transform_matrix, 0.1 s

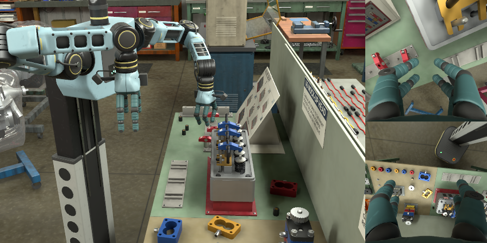R 330 -290 399, 0 0 -100, -44 90 0, 112, tips 19 -66 131, 19 66 131, -19 66 131, -19 -66 131. L 335 264 169, 0 -1 -100, -9 -100 1, 28, tips 19 22 131, 19 -21 131, -19 -21 131, -19 21 131. Base. Camera 896 -1171 831, -39 83 -40, 91 41 -2
right matrix: -0.897 -0.442 -0.002 0.330 -0.442 0.897 0.002 -0.290 0.001 0.003 -1.000 0.399; gripper: 0.112; thumb: 0.019 -0.066 0.131; index: 0.019 0.066 0.131; middle: -0.019 0.066 0.131; ring: -0.019 -0.066 0.131
left matrix: 0.996 -0.094 0.003 0.335 -0.094 -0.996 -0.007 0.264 0.003 0.007 -1.000 0.169; gripper: 0.028; thumb: 0.019 0.022 0.131; index: 0.019 -0.021 0.131; middle: -0.019 -0.021 0.131; ring: -0.019 0.021 0.131
base: 0.000 0.000 0.000

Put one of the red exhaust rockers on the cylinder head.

left matrix: 0.996 0.088 -0.003 0.315 0.088 -0.996 0.000 0.314 -0.003 0.000 -1.000 0.113; gripper: 0.029; thumb: 0.019 0.023 0.131; index: 0.019 -0.022 0.130; middle: -0.019 -0.023 0.131; ring: -0.019 0.022 0.131
